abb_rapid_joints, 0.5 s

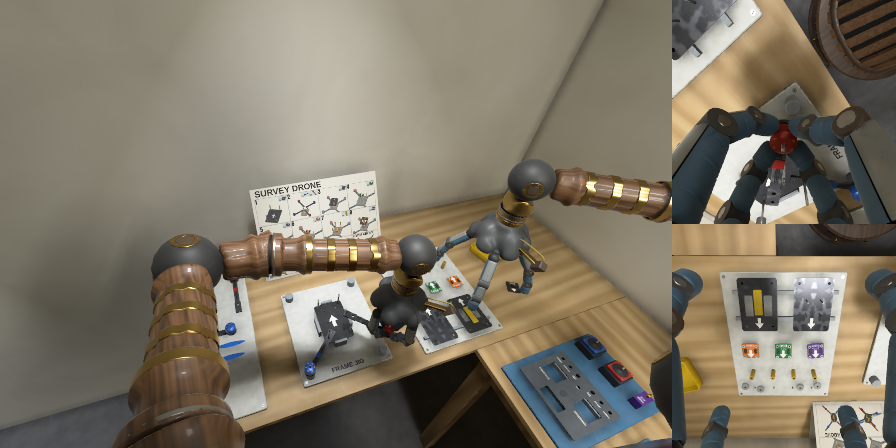R joints 82 90 -95 134 86 -87 7, 475 -382 230, 0 0 -100, 71 71 0, 195, tips 0 -110 179, 109 0 179, 0 109 179, -109 0 179. L joints 9 75 -99 111 72 -88 111, 456 -139 107, 0 1 -100, -99 -13 0, 22, tips 0 20 177, 21 0 178, 0 -21 178, -20 0 178. Torso joints 429. Base. Camera 116 170 852, 68 -28 -68, -33 -94 6
T_ROB_R: MoveAbsJ [81.8,89.6,-95.0,133.8,86.0,-86.8,7.1], vmax, fine, tool0;
T_ROB_R: g_MoveTo 195.4;
T_ROB_R: Set_thumb [0.0,-109.6,178.9];
T_ROB_R: Set_index [109.4,0.0,179.0];
T_ROB_R: Set_middle [0.1,109.4,179.0];
T_ROB_R: Set_ring [-109.4,0.0,179.0];
T_ROB_L: MoveAbsJ [9.2,74.8,-99.4,111.3,72.3,-87.7,111.4], vmax, fine, tool0;
T_ROB_L: g_MoveTo 21.6;
T_ROB_L: Set_thumb [0.0,20.1,177.4];
T_ROB_L: Set_index [20.7,0.3,178.0];
T_ROB_L: Set_middle [0.2,-21.1,177.8];
T_ROB_L: Set_ring [-20.5,0.0,178.0];
Set_torso [429.1];
Set_base [0.0,0.0,0.0];

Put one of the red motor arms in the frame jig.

T_ROB_R: MoveAbsJ [81.9,89.5,-94.9,133.8,86.0,-86.8,7.0], vmax, fine, tool0;
T_ROB_L: MoveAbsJ [9.2,74.5,-99.6,111.5,71.8,-87.4,111.5], vmax, fine, tool0;
T_ROB_L: g_MoveTo 6.7;
T_ROB_L: Set_thumb [0.0,6.2,170.0];
T_ROB_L: Set_index [-1.6,0.4,164.6];
T_ROB_L: Set_middle [0.0,0.1,165.3];
T_ROB_L: Set_ring [1.6,0.3,164.6];
Set_base [0.1,0.2,0.0];
